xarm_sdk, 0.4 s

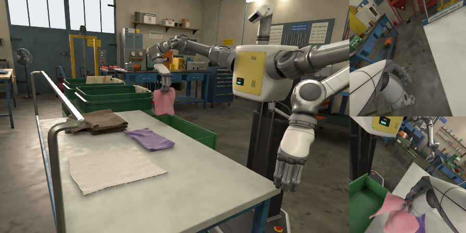R 486 -274 1032, 1 -5 -100, -16 99 -5, 0, tips 18 48 133, 20 64 136, 5 61 136, -11 55 131. L 474 590 922, -14 -10 -98, -81 -55 17, 31, tips 15 -27 134, 25 -74 136, 7 -75 136, -11 -75 132. Base. Camera 977 976 1236, -40 -88 -26, -92 40 4
right.set_servo_cartesian([485.8, -274.1, 1032.4, -176.9, -0.2, -170.6])
right.set_gripper_position(0)
right.move_thumb(18.2, 48.0, 132.9)
right.move_index(20.5, 63.7, 136.1)
right.move_middle(4.9, 61.1, 135.6)
right.move_ring(-11.1, 54.8, 131.0)
left.set_servo_cartesian([473.7, 589.9, 921.5, 169.9, -0.1, -55.8])
left.set_gripper_position(257)
left.move_thumb(14.7, -27.0, 134.4)
left.move_index(24.7, -74.1, 135.8)
left.move_middle(6.8, -75.0, 135.6)
left.move_ring(-11.2, -75.4, 131.5)
base.move(0.0, 0.0, 0.0)

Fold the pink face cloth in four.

right.set_servo_cartesian([485.9, -274.0, 1032.5, -176.9, -0.2, -170.6])
right.move_thumb(21.7, 80.3, 115.1)
right.move_index(21.5, 39.6, 125.3)
right.move_middle(5.3, 49.3, 129.2)
right.move_ring(-11.1, 55.2, 130.9)
left.set_servo_cartesian([473.8, 590.0, 921.4, 169.9, -0.1, -55.8])
left.set_gripper_position(254)
left.move_thumb(14.6, -26.9, 134.4)
left.move_index(24.7, -74.3, 135.9)
left.move_middle(6.8, -74.3, 135.8)
left.move_ring(-11.1, -75.4, 131.5)
base.move(0.0, -0.1, 0.0)
